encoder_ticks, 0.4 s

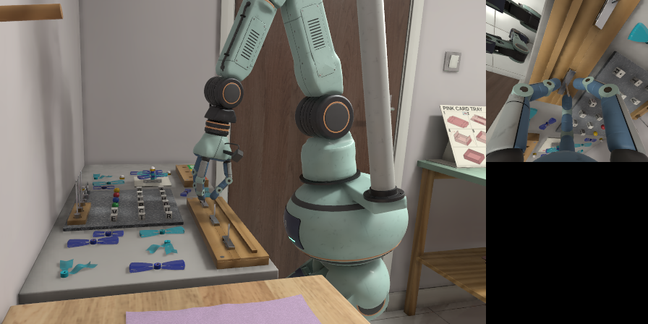R joints -14 2 145 -12 15 21, 278 75 48, 15 3 -99, 99 7 15, 24, tips 0 -20 146, 17 10 146, -18 11 146. Torso joints 177. Base. Camera 333 1022 314, -15 -97 -19, -99 14 4
1885,2067,3695,1909,2213,2292,24,0,-20,146,17,10,146,-18,11,146,177,0,0,2048

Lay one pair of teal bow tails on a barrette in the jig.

1884,2050,3693,1922,2232,2280,30,0,-24,146,20,12,147,-20,11,146,177,0,0,2048
